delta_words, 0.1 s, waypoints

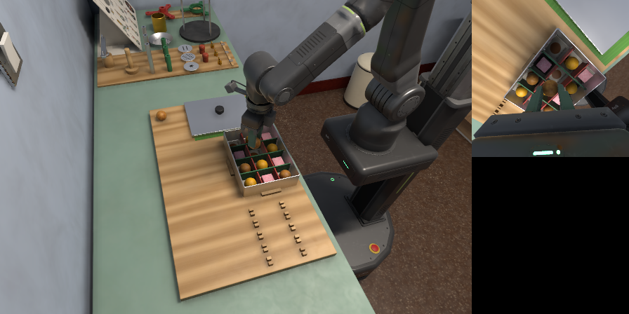R 75 626 590, 0 100 -1, 46 1 89, 30. Base. Camera 749, 2 77 64, 100 -3 0

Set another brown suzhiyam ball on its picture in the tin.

R right 10 down 9 away 21 tipaway 0 close 2 B500500500
